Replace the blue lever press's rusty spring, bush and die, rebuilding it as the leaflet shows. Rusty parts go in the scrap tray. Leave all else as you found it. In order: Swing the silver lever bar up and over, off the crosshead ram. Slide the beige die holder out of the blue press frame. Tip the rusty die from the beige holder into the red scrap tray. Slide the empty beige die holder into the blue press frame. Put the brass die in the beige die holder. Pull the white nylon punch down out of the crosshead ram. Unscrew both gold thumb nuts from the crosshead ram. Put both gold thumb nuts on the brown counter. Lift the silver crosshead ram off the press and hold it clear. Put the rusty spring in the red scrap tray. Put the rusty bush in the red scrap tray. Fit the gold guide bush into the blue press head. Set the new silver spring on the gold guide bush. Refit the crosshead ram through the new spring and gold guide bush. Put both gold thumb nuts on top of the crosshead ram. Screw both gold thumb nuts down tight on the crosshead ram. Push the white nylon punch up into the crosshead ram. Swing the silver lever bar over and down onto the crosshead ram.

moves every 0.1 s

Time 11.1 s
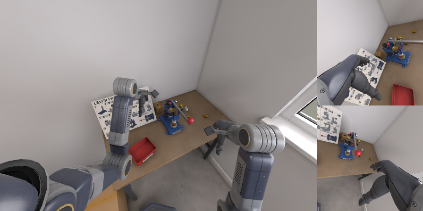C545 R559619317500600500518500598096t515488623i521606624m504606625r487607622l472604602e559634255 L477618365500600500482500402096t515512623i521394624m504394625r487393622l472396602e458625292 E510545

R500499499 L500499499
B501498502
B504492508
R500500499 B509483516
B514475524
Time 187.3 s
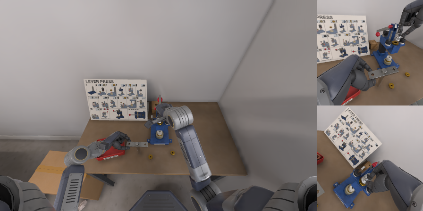C549 R500633342496599513467487593000t515540624i516553625m507545563r490543556l478542551e540635259 L458655318563578501499501400011t514472624i515437626m507455563r490457556l478458551e432630215 E500549

hold
hold
hold
R502502500
R503505502
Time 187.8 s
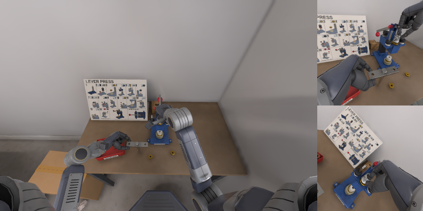C549 R500635342495599513467486593000t515540624i516553625m507545563r490543556l478542551e541635258 L458655318563578501499501400011t515472624i515437626m507455563r490457556l478458551e432630215 E500549

R503506501
R502505500t504511496i502490496
R501503499
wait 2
Rt501505498i500495498
Rt500499500i500499500
Rt500499500i500501500
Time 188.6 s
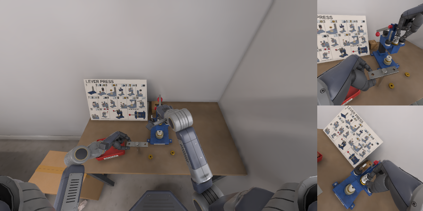C549 R501636343495599513467486593000t515540624i516554625m507545563r490543556l478542551e541635257 L458655318563578501499501400011t515472624i515437626m507455563r490457556l478458551e432630215 E500549

Rt500498500i500503500 Lt503482494
Rt501497500i500503500
hold
Rt500498500i500502500m500500502r500499502l500499501
Ri499502500m500499505r500498504l500499503
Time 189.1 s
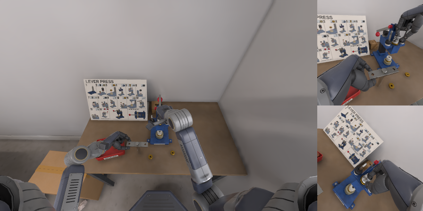C549 R501637343495599513467486593000t516536624i517557626m507545563r490543556l478542551e542635257 L458655318563578501499501400011t515472624i515437626m507455563r490457556l478458551e432630215 E500549

Rt499499500m500497506r500497505l500499503
Rm500499506r500499506l501499506
R501495499
R501487499m500501504r500501503
R501479495r500500502l500500502
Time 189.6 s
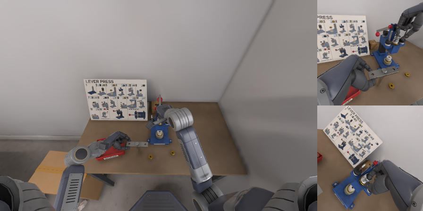C549 R501635343495599513467486593001t515535624i516559626m507543571r490541563l479540558e541635258 L458655318563578501499502400011t515472624i515437626m507455563r490457556l478458551e432630215 E500549

R502473488500501501500
R501481483498502505500m499500502r500499501l500499501
R496498481496504511500r500500501
R493513481495506514500r500500501
R491519482495507515500
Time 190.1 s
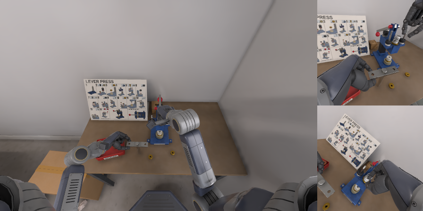C549 R500629335485598510473486595001t515535624i516559626m506543574r490540566l479539559e542636255 L458655318563578501499502400011t515472624i515437626m507455563r490457556l478458551e432630215 E500549

R490520483494507515500
R491520483494507515500
R491520482495507515500
R491520482495506516500
R491519482495506516500
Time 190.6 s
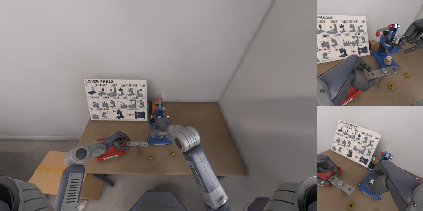C549 R492640325456590503490492599001t515535624i516559626m506543574r490540566l479539559e553637239 L458655318563578501499502400011t515472624i515437626m507455563r490457556l478458551e432630215 E500549

R491520482495507515500
R491519483495506514500
R492516485495505512500
R495511489497504508500
R498505494499502504500
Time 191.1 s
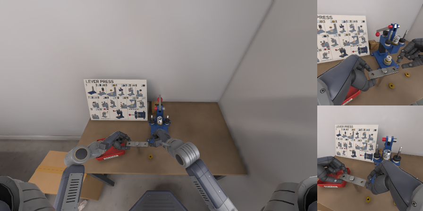C549 R487649318437577501502500600001t515535624i516559626m506543574r490540566l479539559e562635228 L458655318563578501499502400011t515472624i515437626m507455563r490457556l478458551e432630216 E500549

hold
hold
hold
Rt500491501i499509500
Rt500484501i499515500
Rt500486500
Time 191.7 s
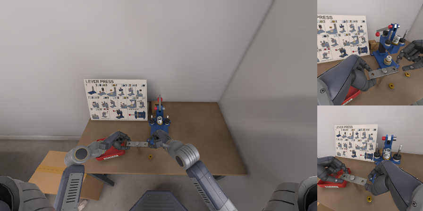C549 R487649317436577502502500600013t515527625i515566626m506544574r490540566l479539559e562634228 L458655318563578501499502400011t515472624i515437626m507455563r490457556l478458551e432630215 E500549

Ri500508500
hold
hold
hold
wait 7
R497503499
